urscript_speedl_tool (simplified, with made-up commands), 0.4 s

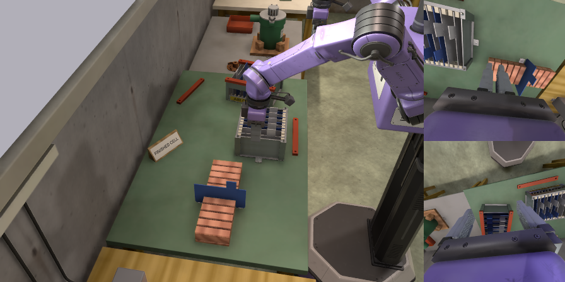R 368 652 1294, 0 100 0, -21 0 -98, 94. L 117 761 879, 0 100 1, -18 1 -98, 13. Base. Camera 944, -1 66 75, 100 2 0

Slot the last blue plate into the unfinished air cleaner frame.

right: speedl(in_tool([0.000, 0.000, 0.000, 0.00, 0.00, 0.00]), a=5)
right: rq_move(0)
left: speedl(in_tool([-0.080, 0.214, 0.007, 0.00, 0.00, 0.00]), a=5)
left: rq_move(220)
set_base([0.000, 0.000, 0.000])
